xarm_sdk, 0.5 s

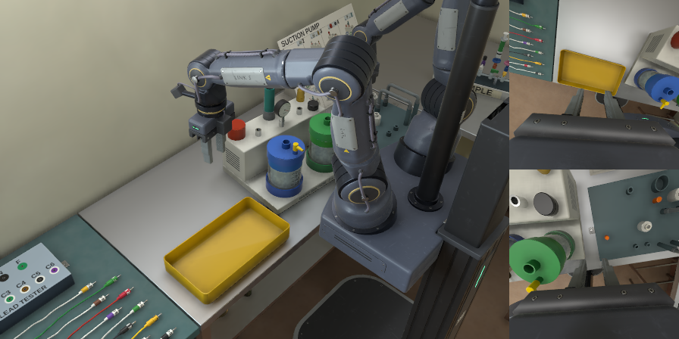R 333 -195 201, 0 1 -100, -9 -100 0, 28. L 350 377 324, -1 0 -100, 17 -99 0, 39. Base. Camera -383 999 1121, 52 -54 -66, -72 -70 0
right.set_servo_cartesian([332.8, -194.8, 200.6, -179.7, 0.2, -5.0])
right.set_gripper_position(219)
left.set_servo_cartesian([349.8, 376.8, 324.0, 179.9, 0.3, 9.9])
left.set_gripper_position(298)
base.move(0.0, 0.0, 0.0)

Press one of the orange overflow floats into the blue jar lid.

right.set_servo_cartesian([341.5, -243.3, 93.0, -180.0, 0.0, -5.1])
left.set_servo_cartesian([350.2, 376.9, 323.7, 180.0, 0.4, 9.9])
base.move(-0.1, 0.0, 0.0)
